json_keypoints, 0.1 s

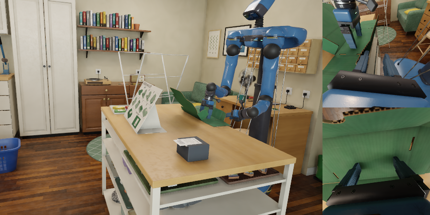R 467 19 847, 17 1 -99, -3 100 0, 94. L 353 160 869, 12 -92 -36, -95 0 -31, 42. Base. Camera 1486 1577 1309, -38 -90 -22, -93 38 5
{"right": {"points": [447.0, 18.4, 965.1, 469.2, -37.9, 846.9, 465.6, 76.0, 846.9]}, "left": {"points": [338.1, 270.7, 912.6, 323.4, 159.6, 859.7, 382.5, 159.9, 879.3]}, "base": [0.0, 0.0, 0.000]}

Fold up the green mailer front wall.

{"right": {"points": [445.1, 17.9, 956.3, 466.0, -38.2, 837.8, 461.7, 75.7, 837.9]}, "left": {"points": [351.4, 270.7, 917.6, 328.2, 160.2, 861.3, 402.2, 159.8, 885.4]}, "base": [-0.1, 0.1, 0.000]}
